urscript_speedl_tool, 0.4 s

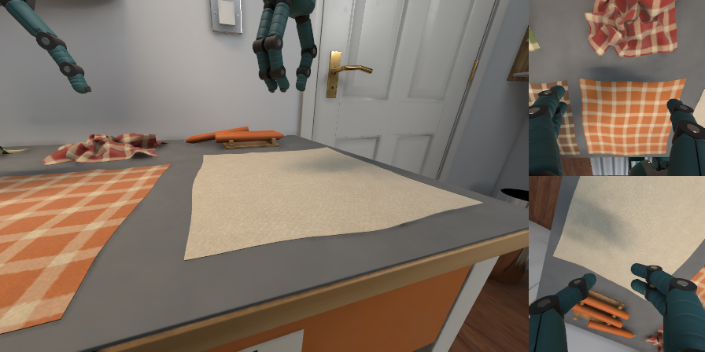R 39 -41 339, 2 100 7, -69 6 -72, 45, tips 0 -36 146, 12 26 147, -12 26 147. L -337 -34 282, 0 100 0, 98 0 21, 126, tips 0 75 145, 12 -74 147, -12 -74 147. Base. Head -12 20. Camera 276, 0 34 94, 100 0 0

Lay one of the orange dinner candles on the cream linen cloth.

speedl(in_tool([-0.078, -0.032, 0.034, 0.04, -0.06, -0.56]), a=5) # right
rq_move(211) # right
set_thumb([0.000, 0.020, -0.005]) # right
set_index([0.000, -0.016, -0.005]) # right
set_middle([0.000, -0.016, -0.005]) # right
speedl(in_tool([0.000, 0.000, 0.000, 0.00, 0.00, 0.00]), a=5) # left
rq_move(0) # left
set_thumb([0.000, 0.000, 0.000]) # left
set_index([0.000, 0.000, 0.000]) # left
set_middle([0.000, 0.000, 0.000]) # left
set_base([0.000, 0.000, 0.000])
set_head([0.00, 0.00])
